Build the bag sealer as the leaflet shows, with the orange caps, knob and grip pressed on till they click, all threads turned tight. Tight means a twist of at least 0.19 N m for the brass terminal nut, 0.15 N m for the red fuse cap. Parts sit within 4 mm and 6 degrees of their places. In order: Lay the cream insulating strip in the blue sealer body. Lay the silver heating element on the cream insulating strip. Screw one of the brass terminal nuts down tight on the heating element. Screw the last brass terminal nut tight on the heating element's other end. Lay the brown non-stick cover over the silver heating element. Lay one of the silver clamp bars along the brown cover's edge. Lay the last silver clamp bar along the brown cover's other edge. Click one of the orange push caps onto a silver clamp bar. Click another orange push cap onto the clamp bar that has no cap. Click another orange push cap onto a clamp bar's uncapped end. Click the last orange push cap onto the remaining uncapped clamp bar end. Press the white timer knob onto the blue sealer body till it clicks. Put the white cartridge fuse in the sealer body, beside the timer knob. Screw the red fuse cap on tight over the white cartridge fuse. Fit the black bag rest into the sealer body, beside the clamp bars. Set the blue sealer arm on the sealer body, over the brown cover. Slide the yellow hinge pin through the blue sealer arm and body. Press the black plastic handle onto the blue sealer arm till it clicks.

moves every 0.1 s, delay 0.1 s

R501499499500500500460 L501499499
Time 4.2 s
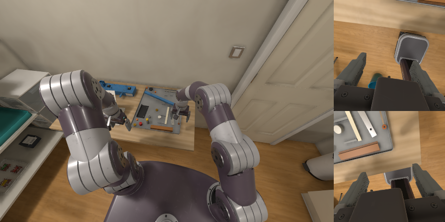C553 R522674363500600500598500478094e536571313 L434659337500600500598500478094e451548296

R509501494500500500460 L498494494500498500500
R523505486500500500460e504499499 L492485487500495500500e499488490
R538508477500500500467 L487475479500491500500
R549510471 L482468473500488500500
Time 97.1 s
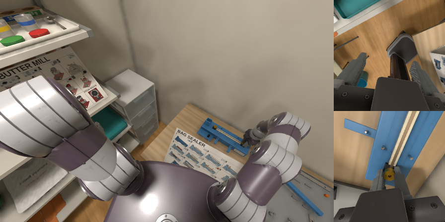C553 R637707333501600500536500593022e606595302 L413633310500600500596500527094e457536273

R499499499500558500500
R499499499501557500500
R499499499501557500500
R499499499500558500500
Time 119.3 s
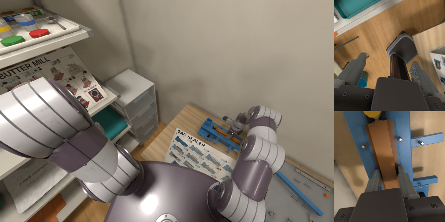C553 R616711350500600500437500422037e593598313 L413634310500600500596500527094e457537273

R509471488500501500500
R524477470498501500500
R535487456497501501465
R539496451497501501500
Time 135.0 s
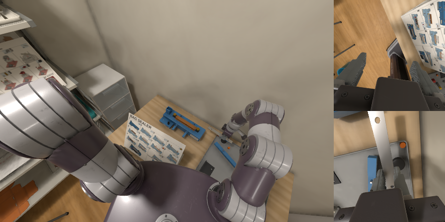C553 R597703348501600500566499576021e581587313 L413634310500600500596500527094e457537273

R444490535500498501500
R445490534500498501500
R446492533501498501500
R449495531501498501500
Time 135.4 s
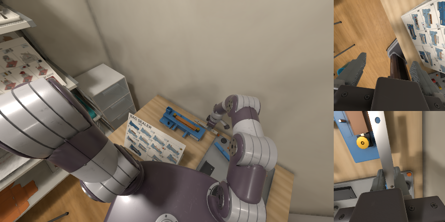C553 R574699363501600500563499577021e566588319 L413634310500600500596500527094e457537273

R460500524
R474505516
R488504507
hold
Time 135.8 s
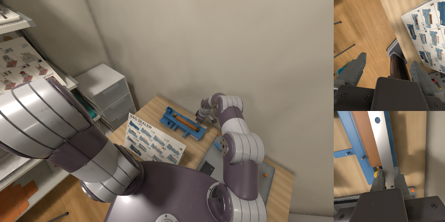C553 R562700370501600500563499578021e558593322 L413634310500600500596500527094e458537273

R500499499
R500499499
B500501500
B504509500
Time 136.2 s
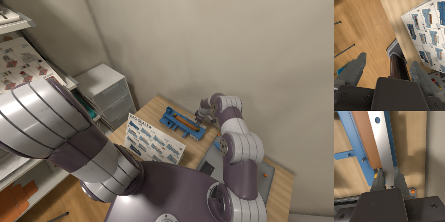C553 R561700370500600501563499578021e558593322 L413634310500600500596500527094e457537273

B510521501
B514531501
B514531501
B509521501
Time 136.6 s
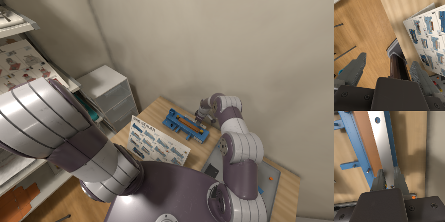C553 R561700370501600501563499578021e559593322 L413634310500600500596500527094e458537273

hold
hold
hold
hold
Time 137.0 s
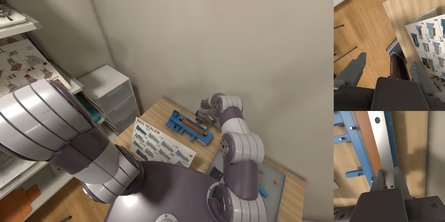C553 R561700370500600501563499578021e558592323 L414633310499600501596500527094e457537273

hold
hold
hold
hold
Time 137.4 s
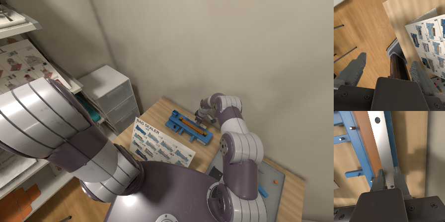C553 R562700370501600500563499578021e559593322 L414634310500600500596500527094e458537273

hold
hold
R500505500
R500511501
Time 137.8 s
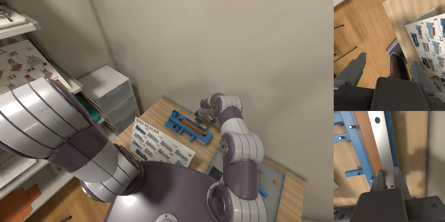C553 R561701371500600501563499578021e558594323 L413634310500600500596500527094e457537273

R501511501
R502509499500499501500
R501510499
R500511499
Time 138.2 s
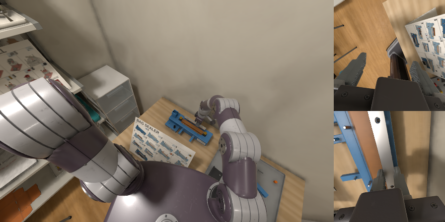C553 R562707371500600500562500578021e559599324 L413634310500600500596500527094e457537273

R500506499501500500500
hold
R501499499
hold
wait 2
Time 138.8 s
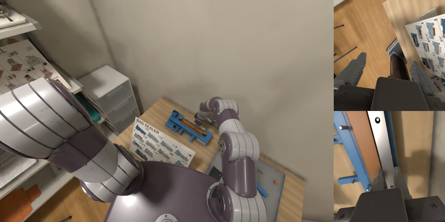C553 R562708371499600501562500578021e559600324 L413634310500600500596500527094e457537273

R501499499500500500510
R501499499500500500508
hold
hold
R502494494500501500500
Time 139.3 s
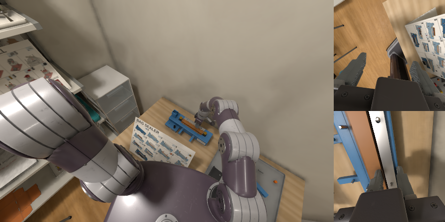C553 R562708371499600501562500578031e559600324 L413634310500600500596500527094e457537273

R506484486500503500500
R514482471500505500506
R523488454500507500500
R528495444500509500500
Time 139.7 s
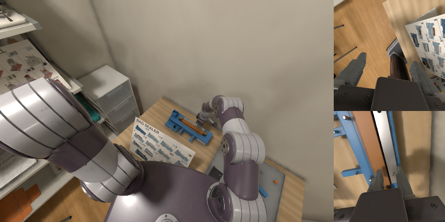C553 R566703362500600501566499575035e563589319 L413634310500600500596500527094e458537273

R529499441499510500500
R530502438499512500500
R529503439499513500500
R529503439499515499500
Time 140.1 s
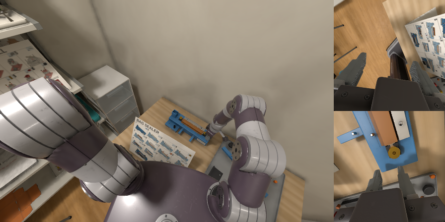C553 R578703337499600502578499563035e573581310 L413634310500600500596500527094e457537273

R530502439499517499500
R529502439499519500500
R529503439499521500500
R529504439499523500500
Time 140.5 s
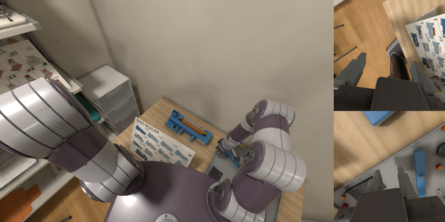C553 R591705311500600501592499540035e587579298 L413634310500600500596500527094e457537273

R528504440500523500500e543501466 Le500501500
R528503440500522500500e542502461
R529503440499520500500e538503452
R529503440499518500500
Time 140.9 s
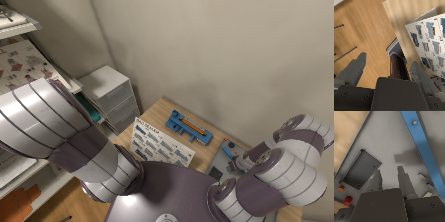C553 R604706285500600501600500508035e605580280 L413634310500600500596500527094e457537274

R529504440499517499500
R530504440498516499500
R529504441498517499500
R528506442499520499500e504509447 Le499500500
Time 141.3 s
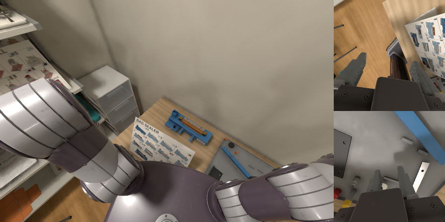C553 R617708259499600501599501483035e614582255 L413634310500600500596500527094e457537274

R528510445499521499500e497514452 Le500499500
R523514455500517500500e497518463 Le500499500
R515517470500511500500
R507514483499506499500
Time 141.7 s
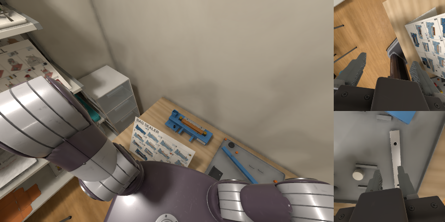C553 R627713238500600501591501458035e614589239 L413633310500600500596500527094e457536274

hold
hold
R500499500
hold
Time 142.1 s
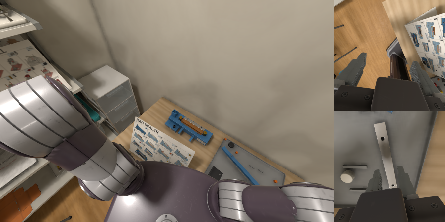C553 R628716235500600500589500455035e614591238 L413633310500600500596500527094e457536274

R500504501
R499513502
R499517501
R500515500
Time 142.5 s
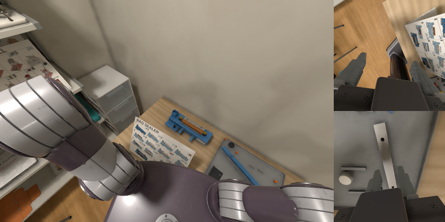C553 R628720236500600500589500455035e616595238 L413633310500600500596500527094e457536274

R499512500e499513501 Le500499500
R499509501e496510501 Le500498500
R499505501e498505501
Re500501500
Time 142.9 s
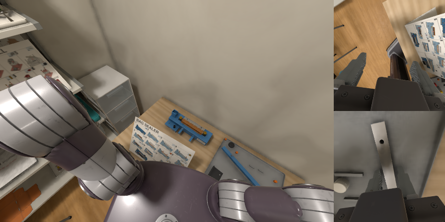C553 R628725236500600500589500455035e615600238 L413633310500600500596500527094e457536274

R499499500500500500465
R500499500
hold
hold
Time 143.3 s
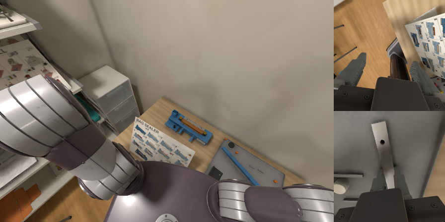C553 R628725236500600500589500455021e615600238 L413633310500600500596500527094e457536274

R499495502
R497488505500499500500
R492482515500495500500e491483513
R484479530500489500500e482481525
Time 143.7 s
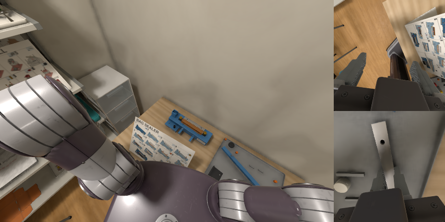C553 R627722237500600500590500456021e613595241 L413633310500600500596500527094e456536274

R478481543500483500500e477482535
R473485552500479500500e473486541
R471488556500478501500e471489543
R470490558500478501500e473491545
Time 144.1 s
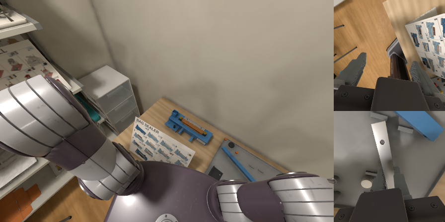C553 R618714256501600500598499481021e603588258 L413633310500600500596500527094e457536274

R469491557501479501500e475492544
R469491557501481500500e475492543 Le499501500
R468491557501480500500e471493541
R469491556500477501500e467494537
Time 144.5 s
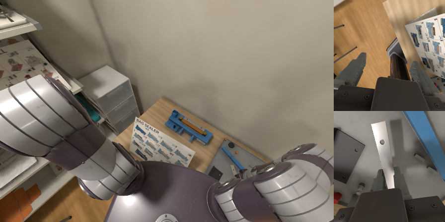C553 R604711281501600500599499511021e592585277 L413633310500600500596500527094e457536274

R467491556500475501500
R467491555501475501500
R465491555501475501500
R464491554501477501500
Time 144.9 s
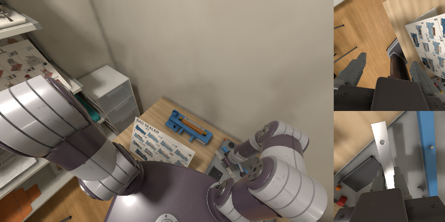C553 R590708305501600499589500547021e578583291 L413634310500600500596500527094e457536274

R464491554501482501500
R463491554501486501500
R461491554501490501500
R462492552501492501500
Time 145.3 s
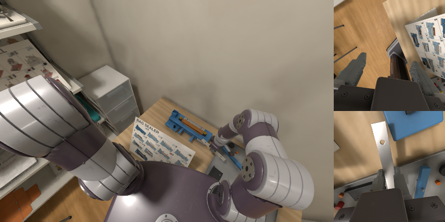C553 R575704328501600499574500567021e565584301 L413634310500600500596500527094e457536274

R461492552501492501500
R461492551501493502500
R461493551501494501500
R462496549501495501500
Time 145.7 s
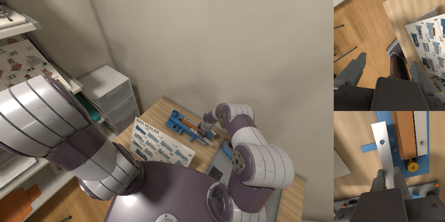C553 R558701350501600499567500575021e555589310 L413634310500600500596500527094e457536274

R468502540501496501500
R481509524
R491510511502499501500
R497505504
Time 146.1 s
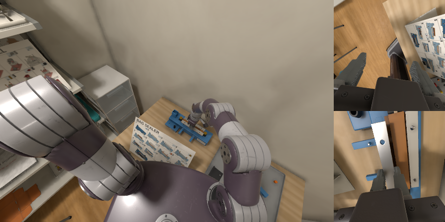C553 R547703364500600499563500578021e550597316 L414634310500600500596500527094e457536273

hold
R501499499500500500500
hold
hold
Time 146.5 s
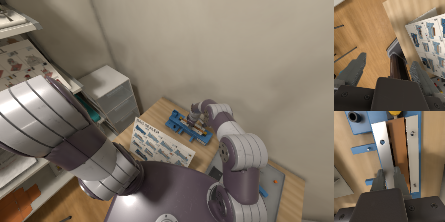C553 R546704365500600500563500578021e549597316 L413634310500600500596500527094e457536274

R500503499
R500506499
R500509499
R500510499
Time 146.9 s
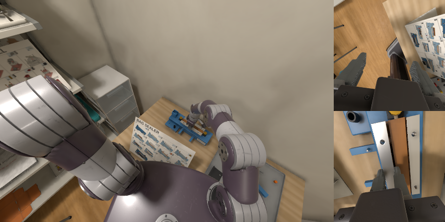C553 R546707365500600500563500578021e549599317 L413634310500600500596500527094e457536273

R500507499
hold
hold
hold
hold
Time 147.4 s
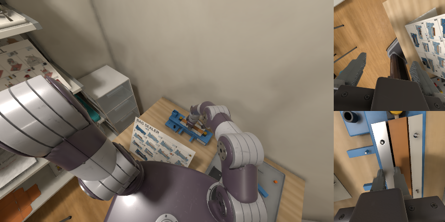C553 R546709365500600500563500578021e549601317 L413634310500600500596500527094e457536273

R501499499500500500510
R501499499500500500508
R502497498
R507489494500501500500
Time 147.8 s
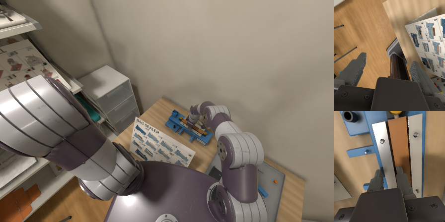C553 R546708365500600500563500578029e549601317 L413634310500600500596500527094e457536273

R516482488500504500500
R531484478500507500500
R545491469500510500500
R551497465500512500500
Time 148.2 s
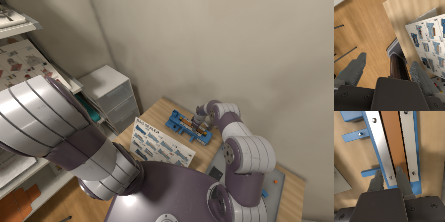C553 R559703356500600501570499572029e557592312 L414634310500600500596500527094e457536274

R553500463499514500500
R553502463499515500500
R552502463499516499500
R552502463499518499500
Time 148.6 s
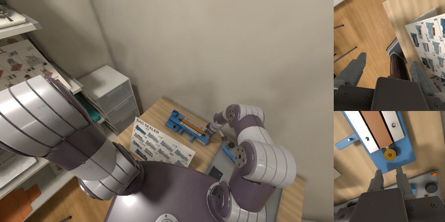C553 R581703341499600501584500554029e571587305 L413634310500600500596500527094e457536274

R553503463500520499500
R552503463500521499500
R553502462499523499500
R552502463499523499500
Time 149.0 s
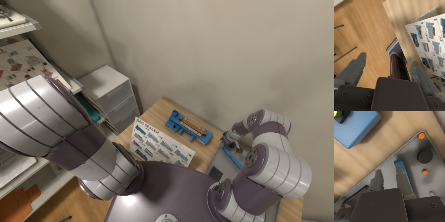C553 R604705325499600501597500525029e586587297 L413634310500600500596500527094e457536274

R552503464499523499500
R552503464499523499500e529508475 Le500499500
R553502463499523499500
R552502463499521499500
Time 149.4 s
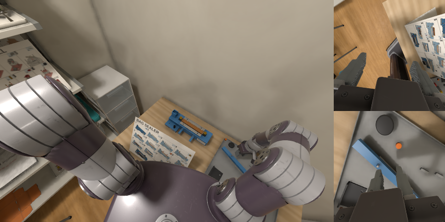C553 R626706310499600501600501491029e599590286 L413634310500600500596500527094e457536274

R552502464500520499500
R553503464500519499500
R553503463499518499500
R552503464499516499500
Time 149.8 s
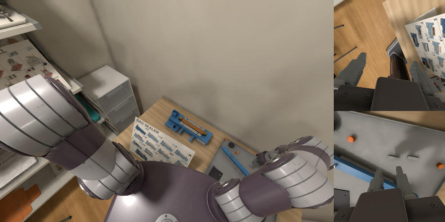C553 R649707294499600501593501464029e611595276 L413634310500600500596500527094e456536274

R551504465499514499500
R550508465499512499500
R546512468499510498500
R532515477500508498500
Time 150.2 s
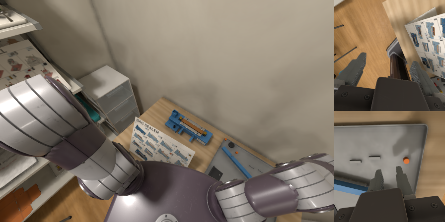C553 R670711280499600500585501447029e621607267 L413633310500600500596500527094e456536274

R518516486500506499500
R508510494
hold
hold
